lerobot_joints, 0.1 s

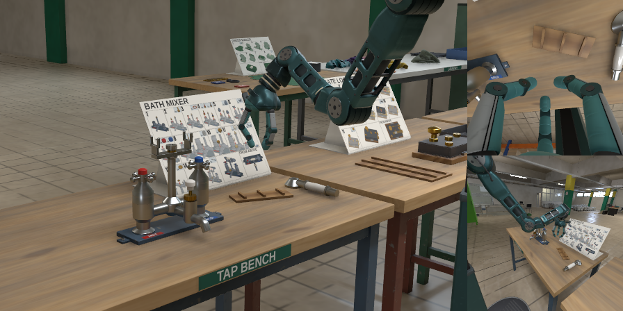R joints 34 29 88 38 -95 133, 511 -192 1037, 0 9 -100, -89 -45 -4, 32, tips 0 -24 152, 22 12 153, -21 12 153. Torso joints 825. Base. Camera -235 1568 1465, 41 -88 -24, -90 -43 1
{"j1.pos": 33.7, "j2.pos": 28.5, "j3.pos": 88.5, "j4.pos": 38.1, "j5.pos": -95.1, "j6.pos": 132.6, "grip.pos": 22, "thumb_x.pos": 0.0, "thumb_y.pos": -24.0, "thumb_z.pos": 152.0, "index_x.pos": 21.6, "index_y.pos": 12.5, "index_z.pos": 153.0, "middle_x.pos": -20.8, "middle_y.pos": 12.0, "middle_z.pos": 152.8, "t1.pos": 825.1, "forward.pos": 0.0, "left.pos": 0.0, "turn_left.pos": 0.0}

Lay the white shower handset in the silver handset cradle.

{"j1.pos": 39.0, "j2.pos": 28.0, "j3.pos": 83.4, "j4.pos": 37.6, "j5.pos": -91.6, "j6.pos": 127.2, "grip.pos": 22, "thumb_x.pos": 0.0, "thumb_y.pos": -23.2, "thumb_z.pos": 152.3, "index_x.pos": 22.1, "index_y.pos": 12.6, "index_z.pos": 153.1, "middle_x.pos": -19.8, "middle_y.pos": 11.7, "middle_z.pos": 152.0, "t1.pos": 825.1, "forward.pos": 0.0, "left.pos": 0.0, "turn_left.pos": 0.0}
